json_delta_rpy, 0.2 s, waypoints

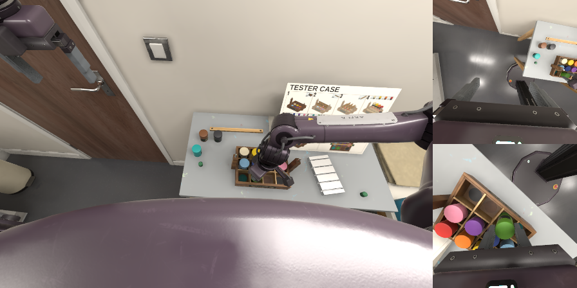R 328 -165 79, 0 0 -100, -66 75 0, 40. L 421 333 472, 0 0 -100, 0 -100 0, 110. Base. Head 0 62. Camera 120 1 729, 47 0 -88, 0 -100 0

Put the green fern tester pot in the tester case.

{"right": {"position": {"x": 0.0, "y": 0.0, "z": -24.0}, "rotation": {"roll": -0.4, "pitch": -0.4, "yaw": 0.6}, "grip": 0.28}, "left": {"position": {"x": 0.3, "y": 0.2, "z": 0.0}}, "base": {"forward": -0.2, "left": -0.4, "turn_left": 0.0}, "head": {"pan": 0.9, "tilt": -0.7}}
